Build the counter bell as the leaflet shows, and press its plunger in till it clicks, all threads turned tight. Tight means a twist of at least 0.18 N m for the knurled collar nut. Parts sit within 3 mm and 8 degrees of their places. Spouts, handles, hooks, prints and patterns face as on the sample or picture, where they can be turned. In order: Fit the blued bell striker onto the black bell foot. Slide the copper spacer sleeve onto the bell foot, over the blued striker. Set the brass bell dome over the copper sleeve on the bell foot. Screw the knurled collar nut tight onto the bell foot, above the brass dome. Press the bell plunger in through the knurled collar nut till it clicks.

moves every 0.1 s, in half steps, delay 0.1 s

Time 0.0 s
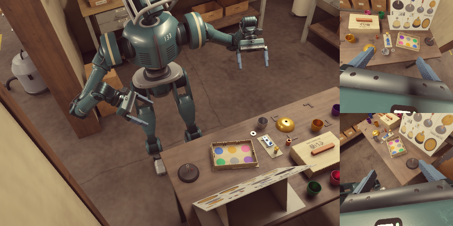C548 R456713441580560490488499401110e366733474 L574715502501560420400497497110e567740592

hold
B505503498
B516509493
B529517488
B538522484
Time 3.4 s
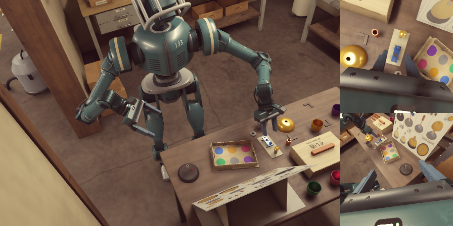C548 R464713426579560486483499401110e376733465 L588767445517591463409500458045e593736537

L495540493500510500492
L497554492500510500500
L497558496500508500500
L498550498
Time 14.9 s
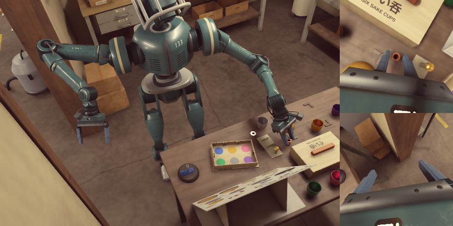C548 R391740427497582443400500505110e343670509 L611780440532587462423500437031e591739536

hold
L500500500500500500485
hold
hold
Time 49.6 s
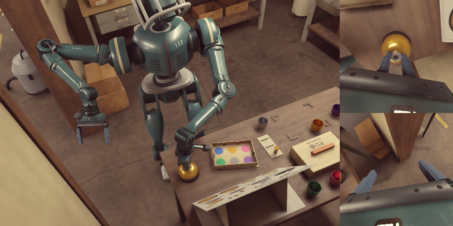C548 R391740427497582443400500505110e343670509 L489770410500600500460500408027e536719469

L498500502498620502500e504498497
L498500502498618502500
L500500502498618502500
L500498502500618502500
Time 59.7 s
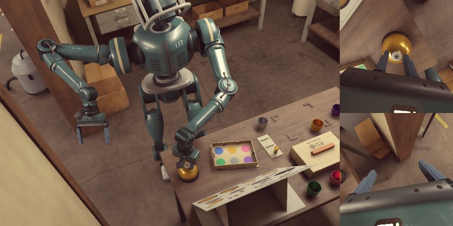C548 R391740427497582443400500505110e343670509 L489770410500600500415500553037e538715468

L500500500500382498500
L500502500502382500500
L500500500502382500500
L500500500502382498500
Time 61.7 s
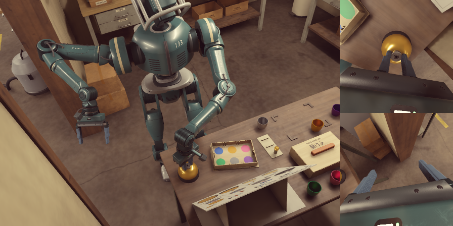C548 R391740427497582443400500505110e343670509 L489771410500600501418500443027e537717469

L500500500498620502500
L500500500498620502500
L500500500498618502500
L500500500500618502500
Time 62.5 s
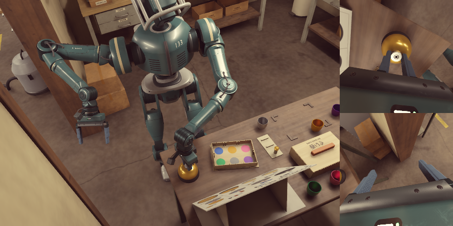C548 R391740427497582443400500505110e343670509 L489771410500600500458501591027e538713468

L500500500500618502500
L500500500500618502500
L500500500500618500500
L500500500500618500500
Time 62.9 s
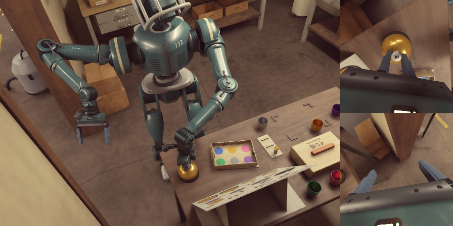C548 R391740427497582443400500505110e343670509 L489771410500600500543500590027e538711467

L500500500500620500500
L500500500498620502500
L500498500498618502500
L500500500500618502500e500500500
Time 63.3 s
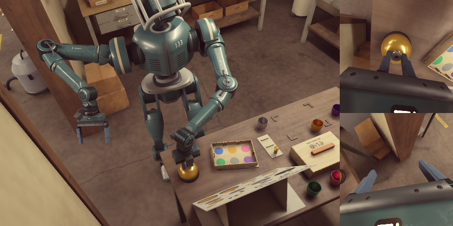C548 R391740427497582443400500505110e343670509 L489771410500600500597500525027e538710467

L500498500500612502500
L500498500498570502500
L500498500498526502500
hold
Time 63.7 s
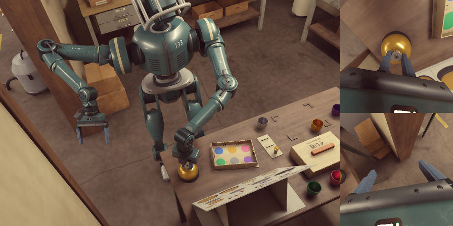C548 R391740427497582443400500505110e343670509 L489771410500600500589500454027e539709467

L500498500500500500500
L500498500500492500510
L500498500502452500500
L500498500502408500500
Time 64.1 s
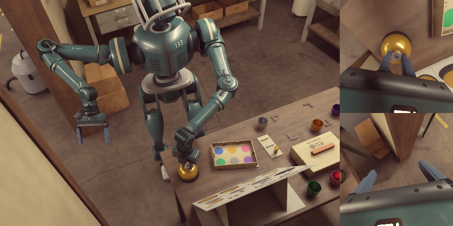C548 R391740427497582443400500505110e343670509 L489771410500600500589500454027e539709467

L500502500500386500500
L500502500500382498500
L500502500502382500500
L498500500502382500500
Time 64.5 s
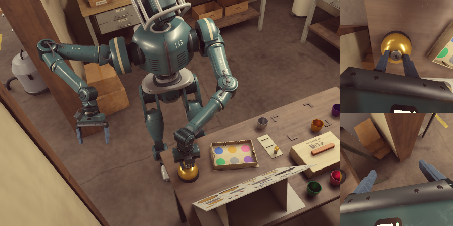C548 R391740427497582443400500505110e343670509 L489771410500600500596500528037e539710467

L500500500500382500500e498512500
L500500500500382498500
L502500502502380498500
L500500500500380500500
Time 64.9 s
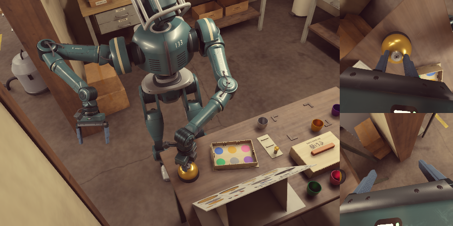C548 R391740427497582443400500505110e343670509 L489771410500600500541500591037e538712467

L500502500500382500500
L500500500500382500500
L500500500500382498500
L500500500502382498500
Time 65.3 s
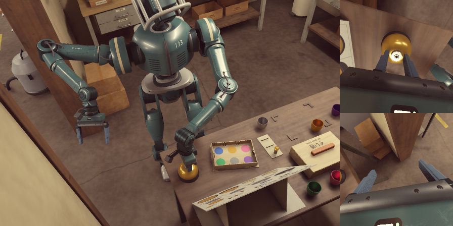C548 R391740427497582443400500505110e343670509 L489771410500600500456500590037e538713468

L500500500502382500500e494514503
L500500500500382500500
L500500500500382498500
L500500500500382498500
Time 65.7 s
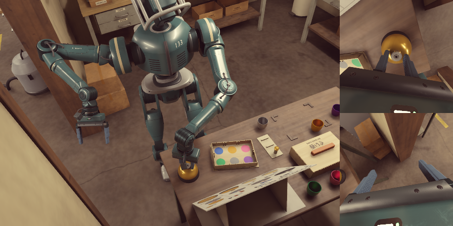C548 R391740427497582443400500505110e343670509 L489771410500600500403500524037e538716468

L500502500500382500500
L500500500502382500500
L500500500502382500500
L498500500500382498500
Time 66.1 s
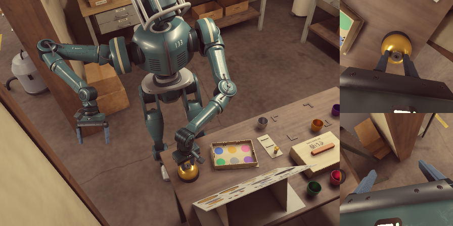C548 R391740427497582443400500505110e343670509 L489771410500600500419500441037e537718469

L500500500500382498500
L500500500502390500480e493518507
L500500500502432500500
L500502502500484500500
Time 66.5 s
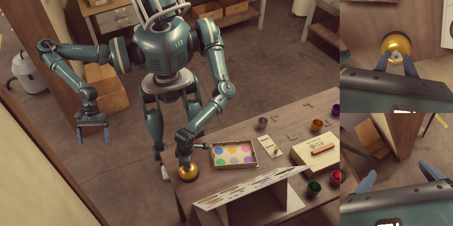C548 R391740427497582443400500505110e343670509 L489771410500600500491500400034e536720470

L500500500498542500500
L500502500500586500500
L500502500500606500500
L500502500498608500500
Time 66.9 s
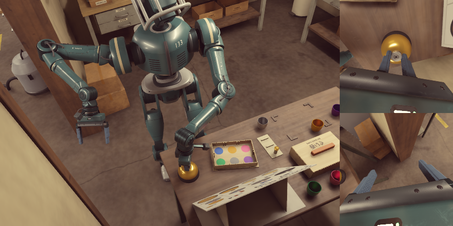C548 R391740427497582443400500505110e343670509 L489771410500600500471500404027e536720470

L500504500498608500500
L500504500500610502500
L500504500500608502500
L500506500500608502500
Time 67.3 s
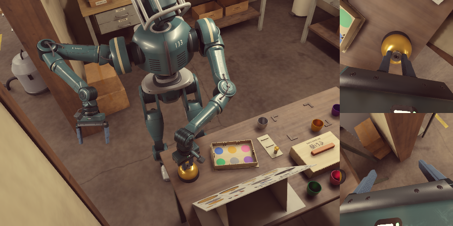C548 R391740427497582443400500505110e343670509 L489771410500600500411500455027e537717469

L500506500498608502500
L500508500498608502500
L500508500500610502500
L500508500500610502500
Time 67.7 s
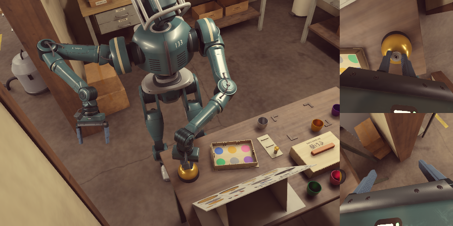C548 R391740427497582443400500505110e343670509 L489771410500600500403500522027e537715468

L500506500500608502500
L500506500500608502500
L500506500500608502500
L500506500500608502500
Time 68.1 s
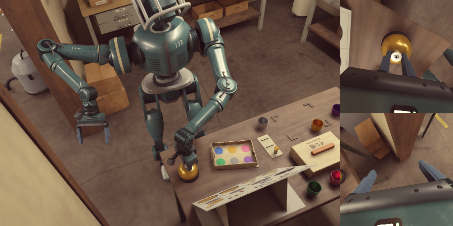C548 R391740427497582443400500505110e343670509 L489771410500600500457500590027e538713468

L500506500500608502500
L500506500500610502500e500506502
L500506500500610502500
L502506500500602500500
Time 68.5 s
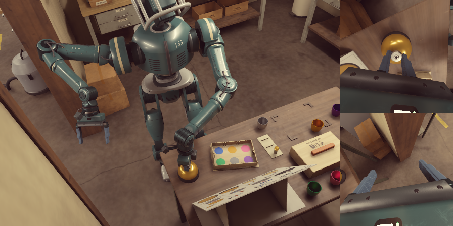C548 R391740427497582443400500505110e343670509 L489771410500600500535500594027e538712467

L502506500498566500500
L500504500500526500500
hold
hold
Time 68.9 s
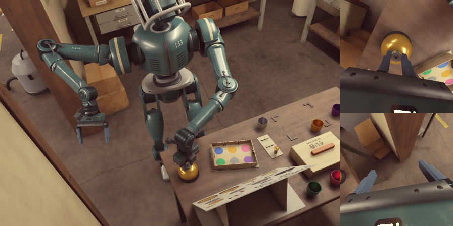C548 R391740427497582443400500505110e343670509 L489772410500600500574500567027e538712467

L500504500500524500500
L500504500500546500500
L500504500500556500500
L500504500500556500500
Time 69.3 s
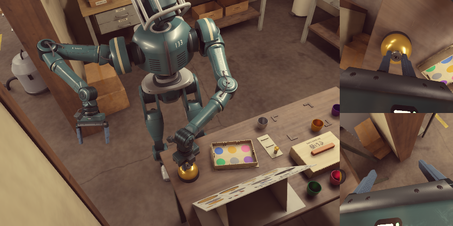C548 R391740427497582443400500505110e343670509 L489772410500600500584500554027e538712467

L500504500500556500500
L500504500500554502500
L500504500500534502500
L500504500500514500500
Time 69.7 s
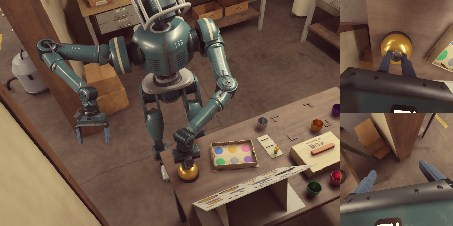C548 R391740427497582443400500505110e343670509 L489772410500600500598500517027e538711467

hold
hold
L500502500
L500500500500500500513
hold
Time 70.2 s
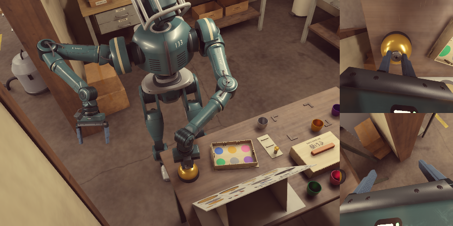C548 R391740427497582443400500505110e343670509 L489772410500600500599500512027e538711467

hold
hold
L500496500
L502478500
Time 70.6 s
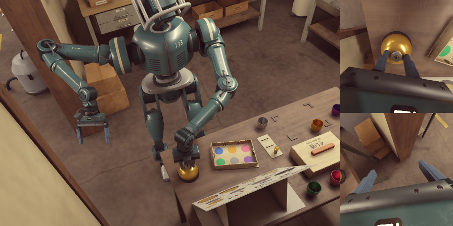C548 R391740427497582443400500505110e343670509 L489772410500600500599500512040e538711467

L504462499500496500500
L519462505504480501500
L536472511507462503503
L554480512509446503500
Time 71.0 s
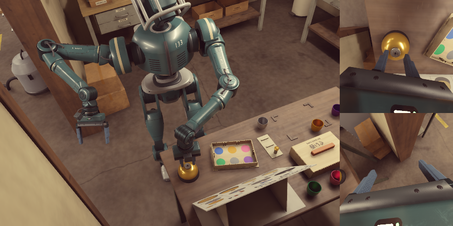C548 R391740427497582443400500505110e343670509 L491766411500600501598500517040e541708467

L561484515509436505500
L565490516509432505500
L568498518507430507500
L568500518507430509500
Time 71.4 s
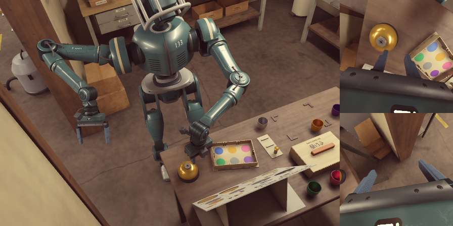C548 R391740427497582443400500505110e343670509 L504762413495600505581501558043e553708470

L569500516507430509500
L567500514507430507500
L567500514505430507500
L567498514503430510500
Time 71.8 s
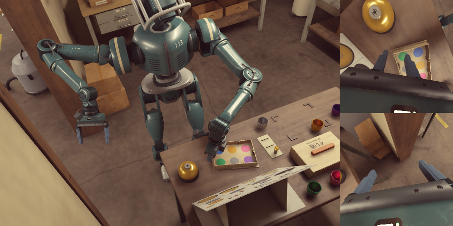C548 R391740427497582443400500505110e343670509 L518762416486599505541501591043e567710477

L569500514502430510500
L569500512500430510500
L569500512500430510500
L569500512498430510500
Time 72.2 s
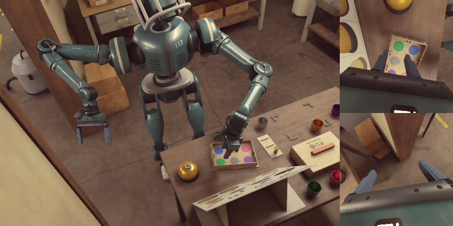C548 R391740427497582443400500505110e343670509 L533762419477597496490501599043e581711488

L570498509497430509500
L572498509495430509500
L573500511495430507500
L573500511493430505500
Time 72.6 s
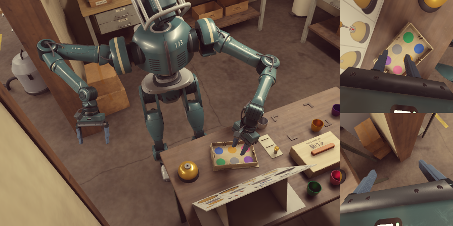C548 R391740427497582443400500505110e343670509 L548761421476595481441501581043e591712501

L575498511491430505500
L576498511490430503500
L576500511490432503500
L575502511490432503500
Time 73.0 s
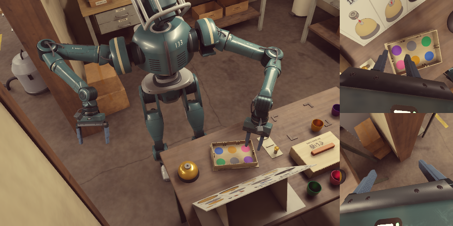C548 R391740427497582443400500505110e343670509 L562761423484593467412501547043e598711513

L575504513490430503500
L573512513490430502500
L571520513492432499500
L561522513491440497500
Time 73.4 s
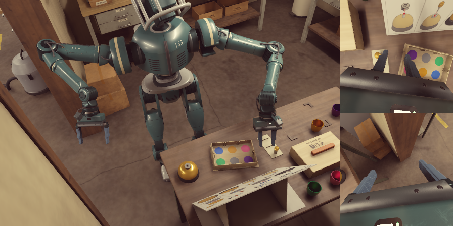C548 R391740427497582443400500505110e343670509 L580763425504589456400500490043e601710522

L550522511493450497500
L536516509496464499500
L523512505498478498500
L510504502498490498500
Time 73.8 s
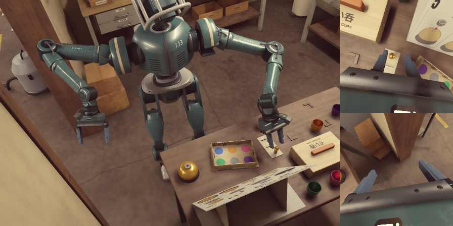C548 R391740427497582443400500505110e343670509 L591767427521587456410500457043e601712524

L502502502
hold
hold
L500512502500500500493
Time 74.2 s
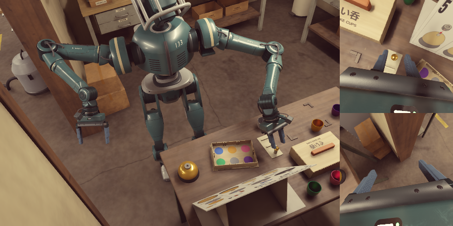C548 R391740427497582443400500505110e343670509 L593768427524587456413499451043e601712524

L499524504502500500491
L498534502
L498534500500500500500
L500530502
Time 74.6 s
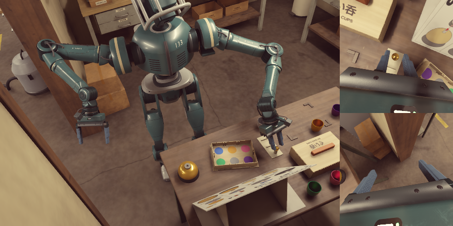C548 R391740427497582443400500505110e343670509 L593772428524587457413500451034e601714524

L500522502
hold
hold
L500500500
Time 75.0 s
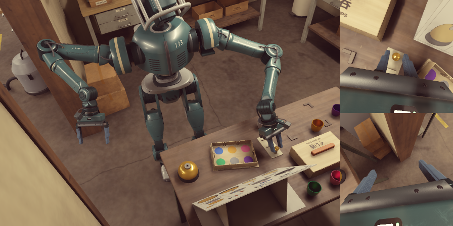C548 R391740427497582443400500505110e343670509 L593777428524587457413500451034e600715523

L500500500500500500491
hold
hold
hold
L500500500500500500485
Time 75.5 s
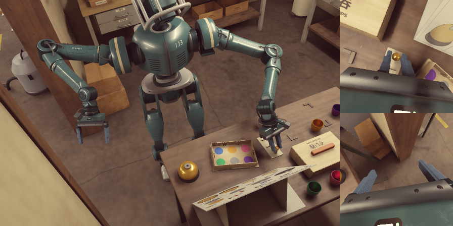C548 R391740427497582443400500505110e343670509 L593777428524587457413500451025e600715523

hold
hold
hold
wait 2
L500480500
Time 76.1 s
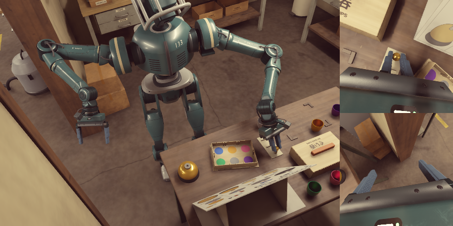C548 R391740427497582443400500505110e343670509 L593777428524587457413500451020e600715523

L498456498
L487432496500504500500
L471420494500508500500
L444424490500514500500
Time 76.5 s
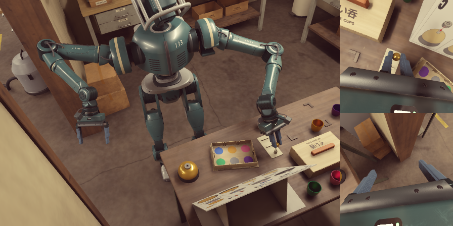C548 R391740427497582443400500505110e343670509 L591766428524587456412500452020e601713524

L419438484500520500500e496488472
L400462481500524500500e490496463
L392484482500526500500e485506458
L388496483500526502500
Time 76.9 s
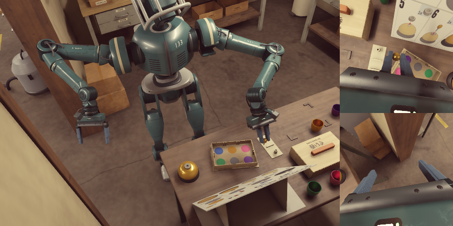C548 R391740427497582443400500505110e343670509 L573755425517587453406500466020e600710519

L388500483500524502500
L388500483500524500500
L388500483500524500500
L388500483500524502500
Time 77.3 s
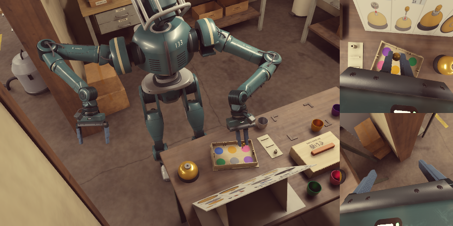C548 R391740427497582443400500505110e343670509 L549755422508587451401500484020e595714508

L388500483500524502500
L388500485500524500500e454506440
L388500485498524500500
L388500483498524502500
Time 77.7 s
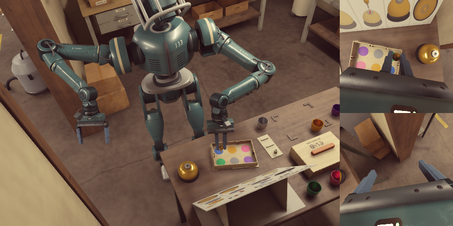C548 R391740427497582443400500505110e343670509 L525755419499587450400500502020e585717495

L390502482500524502500
L392508484500524500500
L397514486500524500500
L418516490500518500500
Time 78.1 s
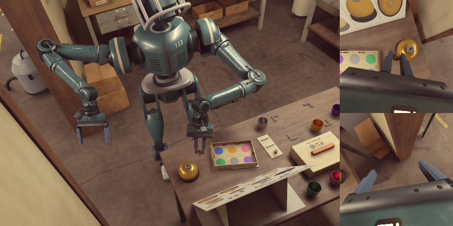C548 R391740427497582443400500505110e343670509 L501756416490587451402500520020e572719483

L443514495500512502500
L471508496498508502500
hold
L500500500500500500500
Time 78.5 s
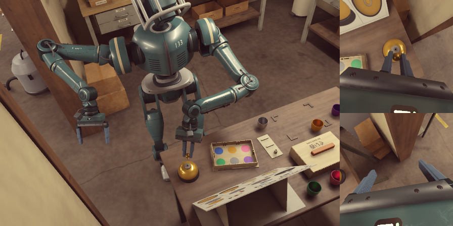C548 R391740427497582443400500505110e343670509 L490758415486587452404500528020e564721479

hold
L500500498
L498506484
L493510471
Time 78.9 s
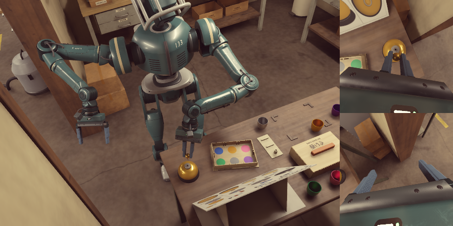C548 R391740427497582443400500505110e343670509 L490759414486587452404500528020e563721479

L494512473
L495512483
L499514492
L500514498
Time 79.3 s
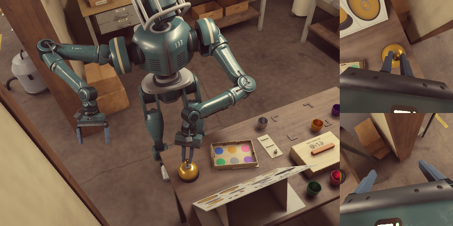C548 R391740427497582443400500505110e343670509 L489761409486587452404500528020e560721477

L500514500
L500512500
L500508500
hold
